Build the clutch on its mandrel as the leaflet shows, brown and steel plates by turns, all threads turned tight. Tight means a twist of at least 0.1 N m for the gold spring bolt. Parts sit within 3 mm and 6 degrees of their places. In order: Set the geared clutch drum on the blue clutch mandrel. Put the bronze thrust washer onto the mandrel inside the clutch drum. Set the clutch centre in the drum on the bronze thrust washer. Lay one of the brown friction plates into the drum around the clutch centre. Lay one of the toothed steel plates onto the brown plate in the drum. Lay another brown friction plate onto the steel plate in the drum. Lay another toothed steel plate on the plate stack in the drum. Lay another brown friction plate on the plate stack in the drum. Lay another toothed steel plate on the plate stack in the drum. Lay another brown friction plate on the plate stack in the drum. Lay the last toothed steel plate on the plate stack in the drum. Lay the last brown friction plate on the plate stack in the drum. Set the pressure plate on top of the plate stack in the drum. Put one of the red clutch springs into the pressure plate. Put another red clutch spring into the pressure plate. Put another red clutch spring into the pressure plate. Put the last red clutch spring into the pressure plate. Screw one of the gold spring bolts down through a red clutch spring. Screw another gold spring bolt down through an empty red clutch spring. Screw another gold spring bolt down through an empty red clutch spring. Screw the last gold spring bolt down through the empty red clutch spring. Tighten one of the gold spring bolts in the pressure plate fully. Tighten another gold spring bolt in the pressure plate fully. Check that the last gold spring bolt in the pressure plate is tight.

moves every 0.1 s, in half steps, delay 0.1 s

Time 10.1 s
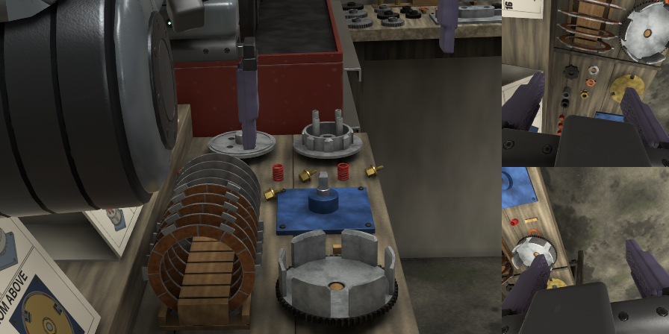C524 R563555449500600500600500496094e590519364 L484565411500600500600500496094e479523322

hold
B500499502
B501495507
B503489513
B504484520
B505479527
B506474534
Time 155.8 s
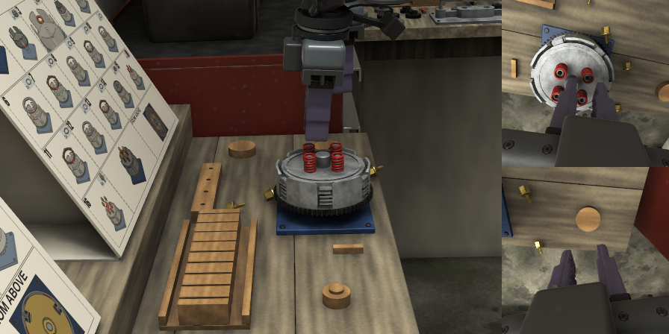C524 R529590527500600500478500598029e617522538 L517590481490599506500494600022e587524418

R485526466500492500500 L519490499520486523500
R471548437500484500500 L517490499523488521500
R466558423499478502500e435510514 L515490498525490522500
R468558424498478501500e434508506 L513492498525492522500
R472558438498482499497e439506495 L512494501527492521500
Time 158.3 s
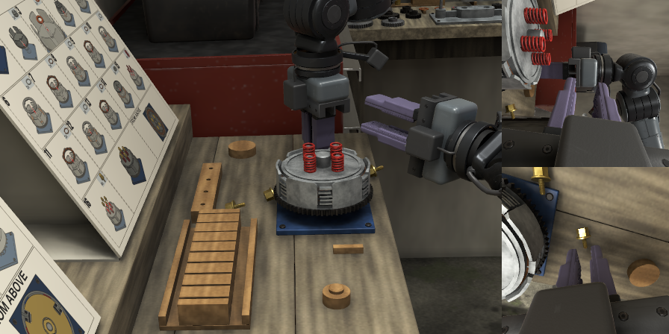C524 R519610505500600500458500591016e597525540 L534583479432489572515401500025e616520400

L516492496534498506500
L511496499522498504500
hold
hold
hold
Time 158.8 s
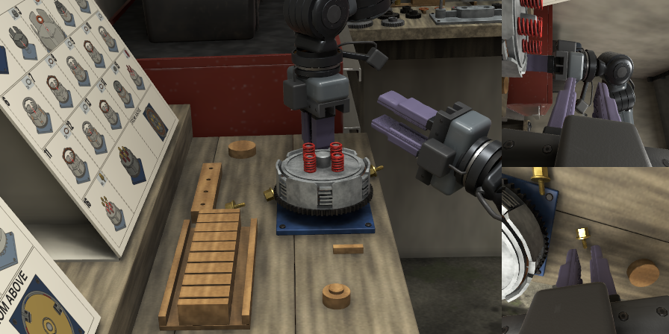C524 R519610505500600500458500591016e597525540 L537581479431473567519404481025e609523405

R500512500
R500524500
R500528500
R498526499
R500516500
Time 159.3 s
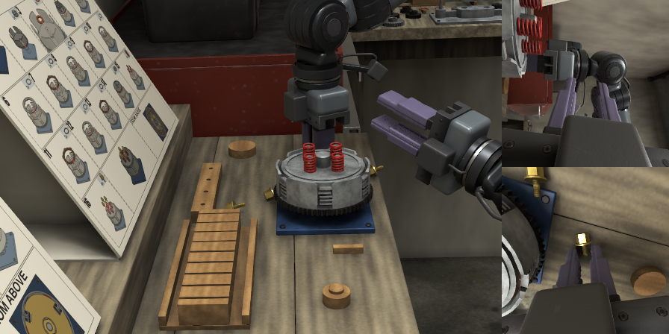C524 R519615505500600500458500591016e595525540 L537581479431473567519404481025e609523405

R500504500498500499500
hold
R500500500500500500484
hold
hold
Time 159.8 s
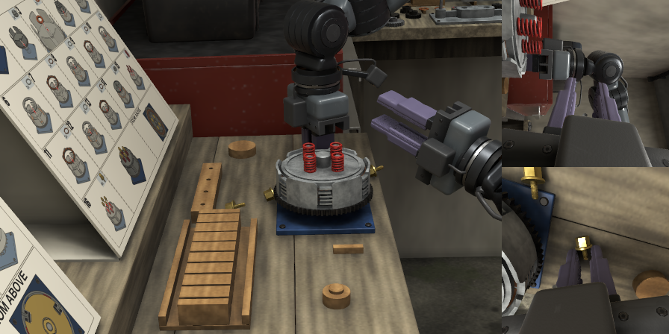C524 R519616505500600500458500591016e595525539 L537581479431473567519404481025e609523405

hold
hold
hold
R500496500
R500476500
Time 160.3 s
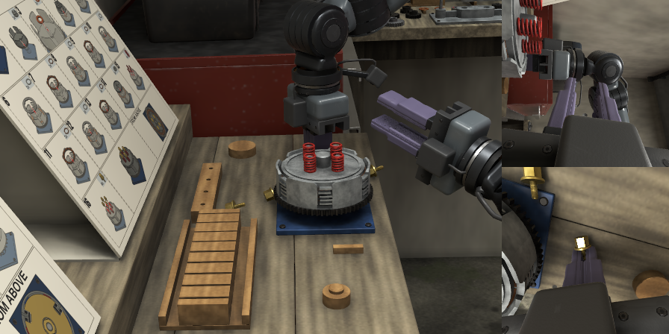C524 R519616505500600500458500591004e595525539 L537581479431473567519404481025e609523405

R502458501500492500500
R500468500500452500500
R498490499500412500500
R498500501500394500500
R499496502499398502500
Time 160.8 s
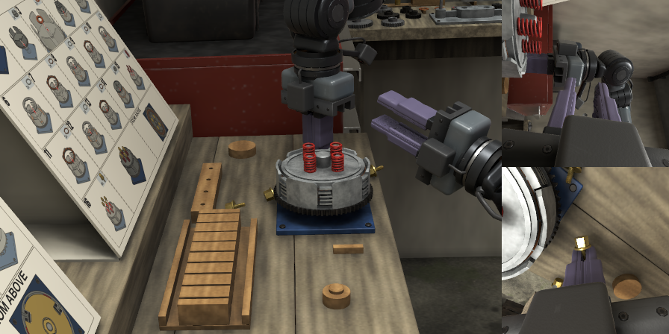C524 R519610505500600500422500563004e595524543 L537581479431473567519404481025e609523405

R500474500500436515500
R501454498498474529500
R506452493496486534500
R505456491497484532500
R503464488501482532500
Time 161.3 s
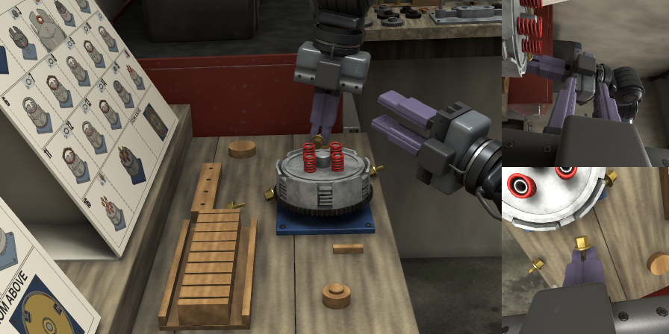C524 R520601504479598497405480523004e594521561 L537581479431473567519404481025e609523405

R504474487506480529500
R508480488510476524500
R509482484515472519500
R509482482521472513500
R509480482523474507500
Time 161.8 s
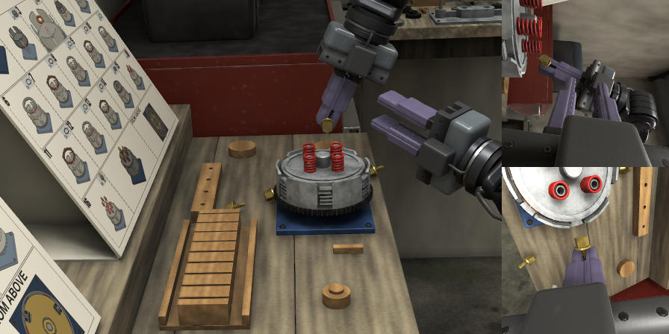C524 R521594501459591498409459501004e583512577 L537581479431473567519404481025e609523405

R509480482523474499500
R509482482524474490500
R508482481523474486500
R509482482520474483500
R507482483514474479500
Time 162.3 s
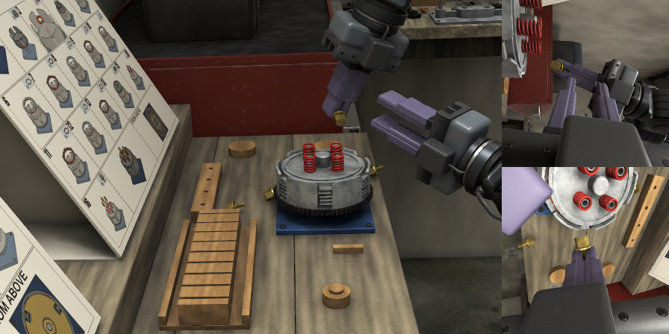C524 R524588495462592508412467466004e574512573 L537581479431473567519404481025e609523405

R507482483511474476500
R509484484507474475500
R506484485505474474500
R506486487502474473500
R506486487497474474500
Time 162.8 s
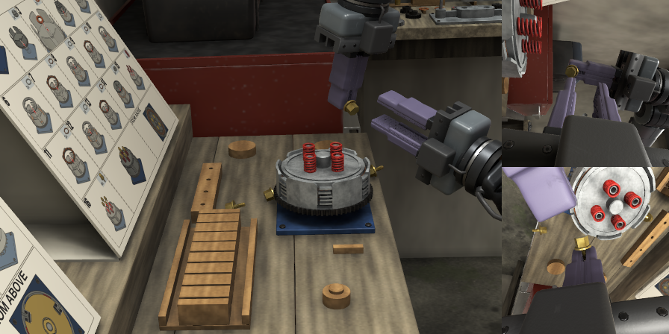C524 R526583491483598508419491442004e591522558 L537581479431473567519404481025e609523405

R511490483493476475500
R516494482490480478500
R512496487491488487500
hold
hold
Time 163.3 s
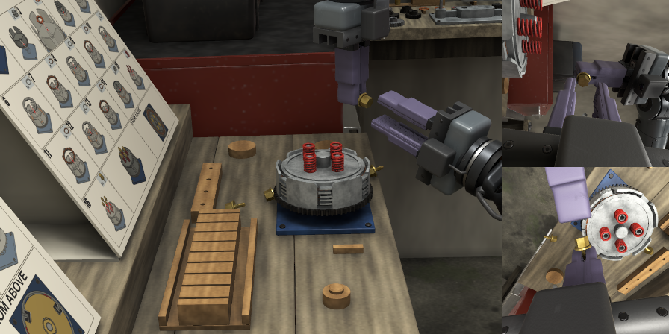C524 R529581487500600500430500429004e603524535 L537581479431473567519404481025e609523405

hold
L491496510493498504500
L481494522488496507500
L478494525492498506500
L482494518497500503500
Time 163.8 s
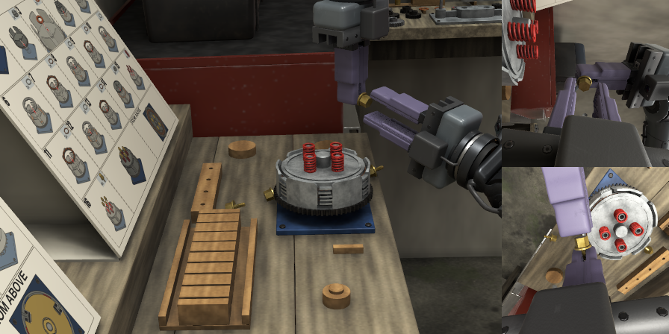C524 R529581487500600500430500429004e603525535 L535580482431474568523404486025e609523406

L489496509
hold
hold
L500500500500500500475
hold
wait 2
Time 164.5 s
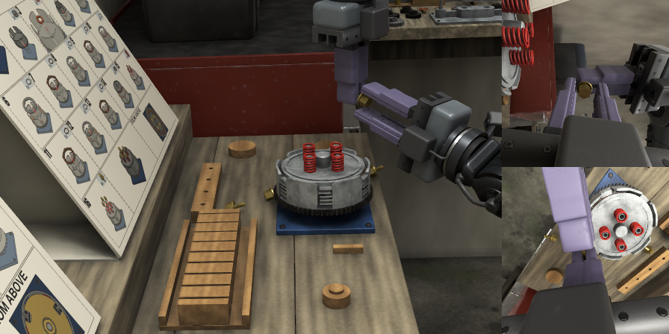C524 R529581487500600500430500429004e603525535 L533580484431474568524404487025e608523407

hold
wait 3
R500502500500500500510
hold
hold
hold
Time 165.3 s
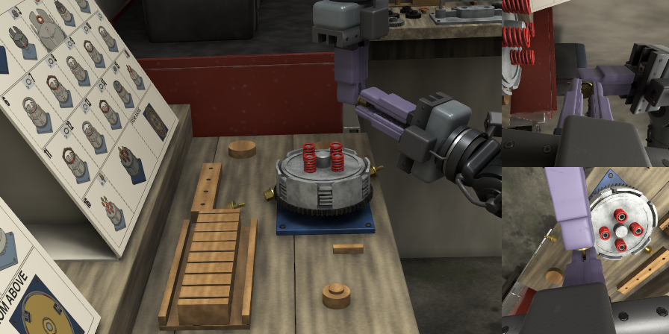C524 R529581487500600500430500429006e603525535 L533580484431474568523404487012e608523407

hold
hold
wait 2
R486488513
R476478524500506500500 L500500500499498498500
R482484518500546500500 L492502498496494486500
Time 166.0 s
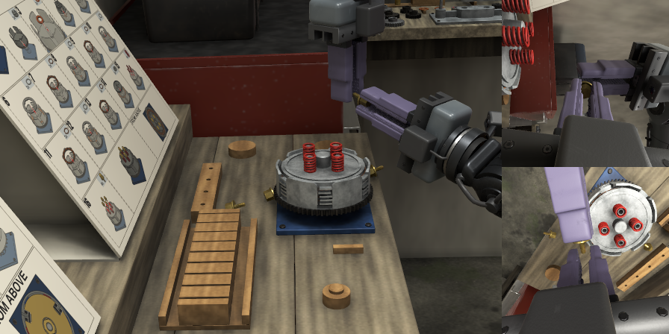C524 R527580489500600500429500429014e603525535 L533580484431474568523404487012e608523407

R494496505500588500500 L487504496495488474500
R500500500500606500500 L483506493495486467500
R500498500500608500500 L483506493495486467500
R500500500500608500500 L483506493495486467500e555478525
R501502504500602500500 L483506495496486465500e550478527
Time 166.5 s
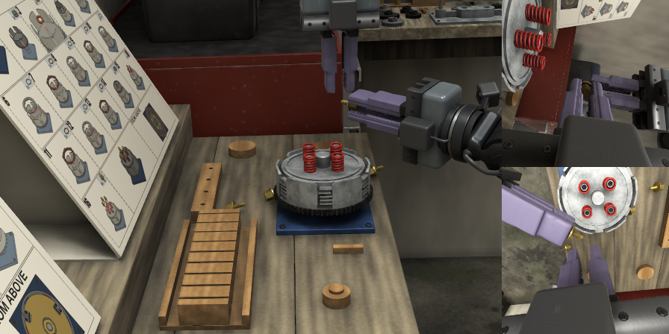C524 R525578490500600500400500498014e603525537 L529581483421494561502400492012e621519411

R502506521501576498500 L483504493493486467500e545478532
R503512538501548498500 L485504494493486467500e540478535
R505514545502534501500 L488506492495486467500
R505514547502532501500 L486506492495486467500
R503514547500532500500 L485506494495486467500e520484533
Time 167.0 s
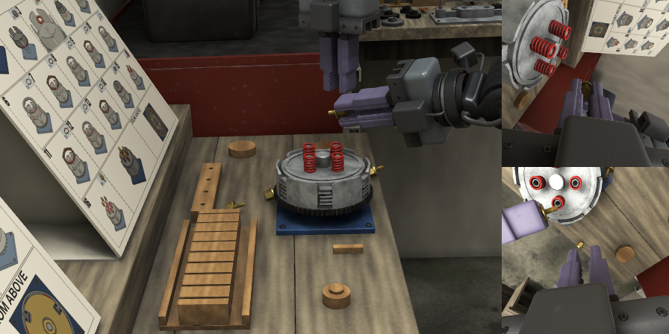C524 R526581499500600500421500562014e605524541 L524583480417527549467406495012e633513420

R503514547500532500500 L487506494495486467500e510492515
R505514547500532500500 L489504495494486465500e502498501
R505514545500532500500 L490504493493488467500e497500503
R503514545500532500500 L488504492495488467500e490504505
R503516547502532501503 L489504495495488467500e482510503
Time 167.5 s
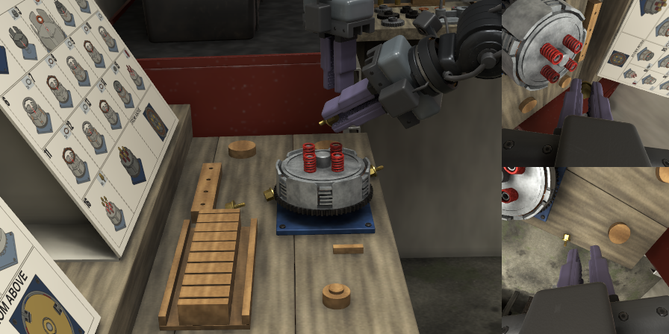C524 R527585512501600499445501583014e612523541 L521584478425555536439421494012e635511424

R503516547502532501500 L489504495493488467500e479512508
R505514547500532500500 L492504493493486467500e471516506
R505512547500532500500 L492504493493486467500e461522499
R504512543500530500500 L490504493491488466500e455522505
R503508526502518501500 L492502493491488466500e446522507
